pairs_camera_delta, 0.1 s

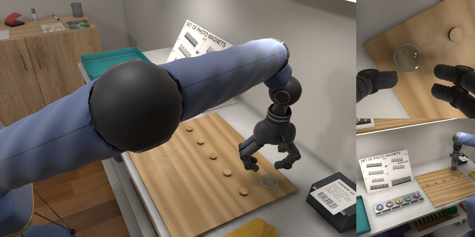R 263 146 855, 0 81 58, -100 -4 6, 47, tips 0 -36 158, 15 34 160, -15 34 160. Base. Camera 672, 0 -82 -57

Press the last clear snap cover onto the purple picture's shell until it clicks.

position x=+16 y=+23 z=-3 rotation rx=+0.0 ry=+0.6 rz=-0.1 grip=+1 thumb thumb_x=+0 thumb_y=+0 thumb_z=+0 index index_x=+0 index_y=-1 index_z=+0 middle middle_x=+0 middle_y=+0 middle_z=+0 | base forward=+0 left=+0 turn_left=+0.0
